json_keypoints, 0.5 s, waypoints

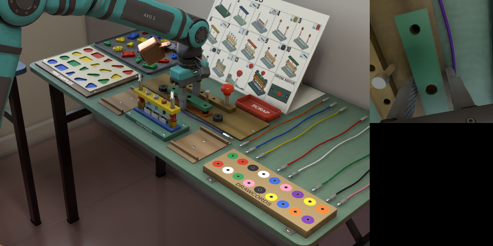R 807 52 12, 0 0 -100, -100 -4 0, 40. Base. Camera -113 -1031 811, 55 65 -52, 77 -64 1
{"arm": {"points": [807.5, 52.5, 132.2, 837.1, 53.4, 12.1, 777.3, 50.8, 12.2]}, "base": [0.0, 0.0, 0.000]}

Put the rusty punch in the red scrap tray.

{"arm": {"points": [807.4, 53.1, 174.4, 837.2, 53.9, 54.3, 777.4, 51.3, 54.4]}, "base": [0.1, 0.0, 0.000]}
